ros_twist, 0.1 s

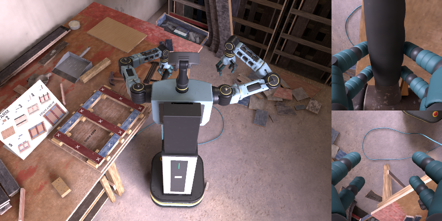R 334 -280 1112, 0 0 -100, -34 94 0, 63, tips 19 -40 131, 19 39 131, -19 40 131, -19 -39 131. L 524 101 877, -1 -9 -100, 28 96 -9, 34, tips 19 24 130, 19 -26 130, -19 -23 131, -19 23 130. Base. Camera -905 43 2382, 59 3 -81, 3 -100 -1

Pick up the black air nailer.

right_twist: {linear: {x: -0.004, y: 0.001, z: 0.090}, angular: {x: 0.00, y: 0.00, z: 0.00}}
right_gripper: {position: 0.064}
right_thumb: {thumb_x: 0.000, thumb_y: 0.000, thumb_z: 0.000}
right_index: {index_x: 0.000, index_y: 0.000, index_z: 0.000}
right_middle: {middle_x: 0.000, middle_y: 0.000, middle_z: 0.000}
right_ring: {ring_x: 0.000, ring_y: 0.000, ring_z: 0.000}
left_twist: {linear: {x: -0.002, y: -0.002, z: 0.090}, angular: {x: 0.00, y: 0.00, z: 0.00}}
left_gripper: {position: 0.019}
left_thumb: {thumb_x: 0.000, thumb_y: 0.000, thumb_z: 0.000}
left_index: {index_x: 0.000, index_y: 0.000, index_z: 0.000}
left_middle: {middle_x: 0.000, middle_y: 0.000, middle_z: 0.000}
left_ring: {ring_x: 0.000, ring_y: 0.000, ring_z: 0.000}
cmd_vel: {linear: {x: 0.000, y: 0.000}, angular: {z: 0.00}}
